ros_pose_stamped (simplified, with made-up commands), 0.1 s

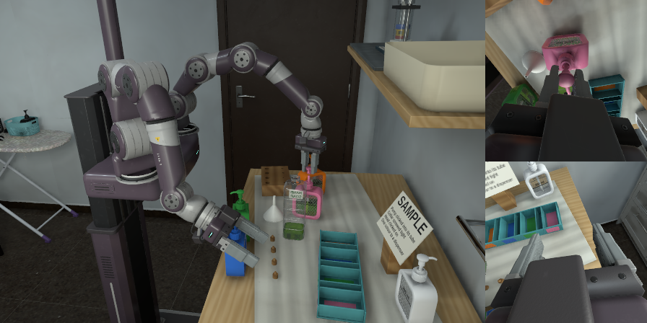R 419 -368 216, 86 -12 -50, -14 -99 0, 80. L 538 134 198, 0 1 -100, 89 -45 0, 24. Base. Camera 518 -1069 742, -16 90 -40, 99 17 -3
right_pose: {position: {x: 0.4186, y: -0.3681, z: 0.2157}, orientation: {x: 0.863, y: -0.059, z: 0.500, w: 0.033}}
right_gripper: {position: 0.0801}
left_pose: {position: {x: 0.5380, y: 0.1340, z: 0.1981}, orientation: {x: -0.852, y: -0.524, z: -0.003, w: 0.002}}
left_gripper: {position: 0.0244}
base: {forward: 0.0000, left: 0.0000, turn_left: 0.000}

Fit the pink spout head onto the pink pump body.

right_pose: {position: {x: 0.4184, y: -0.3682, z: 0.2157}, orientation: {x: 0.863, y: -0.060, z: 0.500, w: 0.032}}
left_pose: {position: {x: 0.5378, y: 0.1330, z: 0.1973}, orientation: {x: -0.855, y: -0.519, z: -0.002, w: 0.000}}
left_gripper: {position: 0.0146}
